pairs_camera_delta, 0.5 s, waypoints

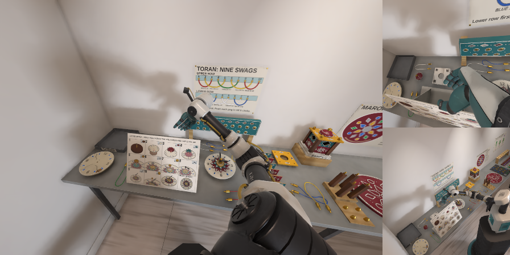R -78 -10 716, -74 64 20, 19 -8 98, 43, tips 15 18 124, 21 76 125, 4 76 125, -12 77 122, -27 79 109. Base. Head -45 35. Camera 717, 0 -81 -58

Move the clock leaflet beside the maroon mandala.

position x=+0 y=+0 z=+0 rotation rx=+0.0 ry=+0.0 rz=+0.1 thumb thumb_x=+0 thumb_y=+0 thumb_z=+0 index index_x=+0 index_y=+0 index_z=+0 middle middle_x=+0 middle_y=+0 middle_z=+0 ring ring_x=+0 ring_y=+0 ring_z=+0 little little_x=+0 little_y=+0 little_z=+0 | base forward=-1 left=+0 turn_left=+5.6
